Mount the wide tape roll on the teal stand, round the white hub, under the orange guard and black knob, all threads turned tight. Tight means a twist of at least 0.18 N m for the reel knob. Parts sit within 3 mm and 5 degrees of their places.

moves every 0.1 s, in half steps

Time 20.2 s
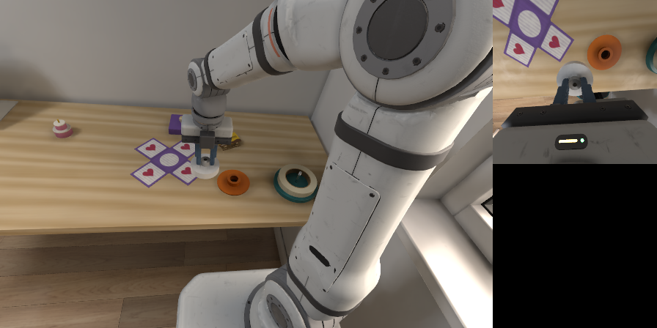C545 R496620363499600500599501512022e537512296

R612500523
R612500523
R612498521
R614498521
R614500521
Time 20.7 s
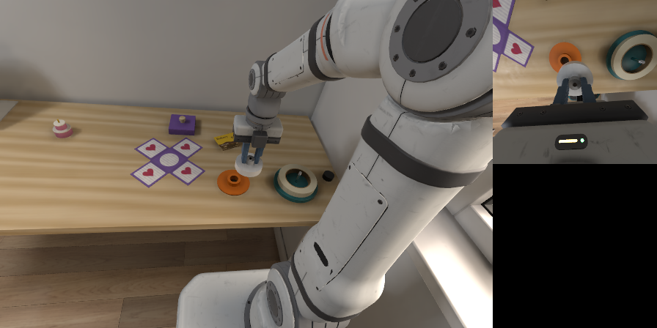C545 R522620368499600500599501512022e543511292

R612502523
R612502523
R612502523
R604508519
R590514517
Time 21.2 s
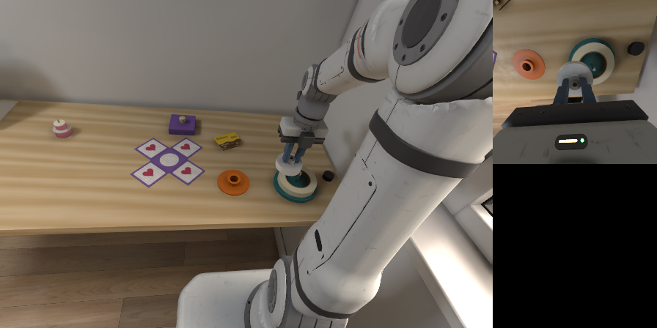C545 R553620374499600500599501512022e546511297

R562518513
R536518510
R516512504
R506504502
R500500500500500498500
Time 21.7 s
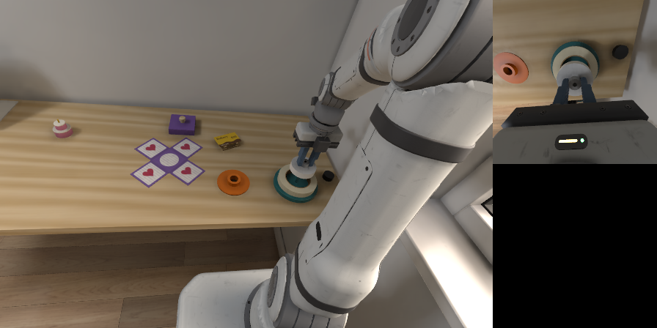C545 R562624376500600500599501513022e548512301

hold
hold
hold
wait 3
R500508500
R502516500
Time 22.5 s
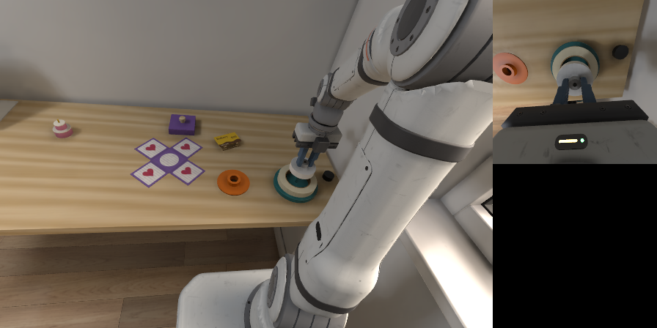C545 R562625376500600500599500512022e548512301

R502518502
R500514500
R498512500
R500510500
hold
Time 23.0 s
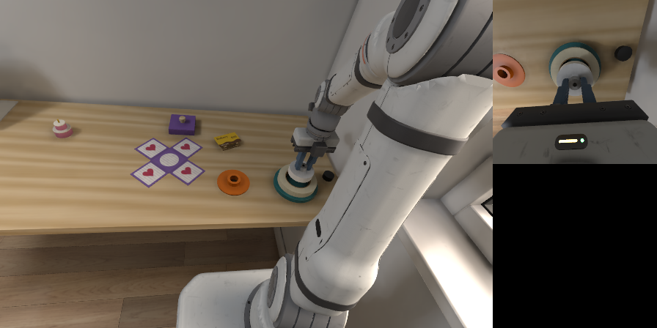C545 R562629376500600500599500513022e548513304

R500502500
hold
hold
R500514500
R500526500
R500528500
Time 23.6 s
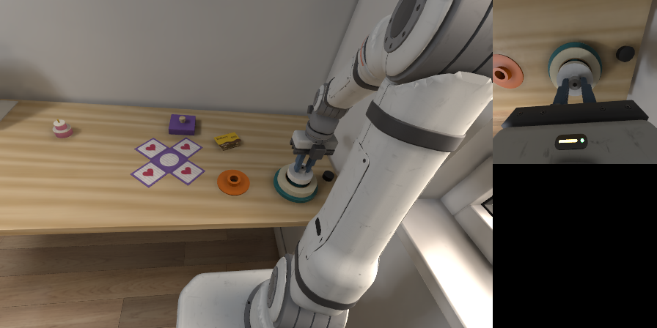C545 R562631376500600500599500512022e549513306

R500518500
R500514500
R500512500
hold
hold
